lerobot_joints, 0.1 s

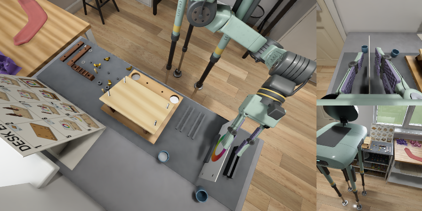R joints -114 67 63 126 101 66 -6, 628 337 959, 85 2 -52, 3 -100 1, 30. Torso joints 593. Base. Camera 804 170 1375, -34 -18 -92, -57 82 5
{"j1.pos": -114.0, "j2.pos": 67.3, "j3.pos": 63.2, "j4.pos": 125.7, "j5.pos": 100.6, "j6.pos": 65.9, "j7.pos": -6.1, "grip.pos": 25, "t1.pos": 592.6, "forward.pos": 0.0, "left.pos": 0.0, "turn_left.pos": 0.0}

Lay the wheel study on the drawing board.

{"j1.pos": -113.0, "j2.pos": 66.5, "j3.pos": 64.6, "j4.pos": 125.1, "j5.pos": 102.8, "j6.pos": 64.7, "j7.pos": -6.1, "grip.pos": 25, "t1.pos": 592.6, "forward.pos": -0.1, "left.pos": -0.1, "turn_left.pos": 0.0}
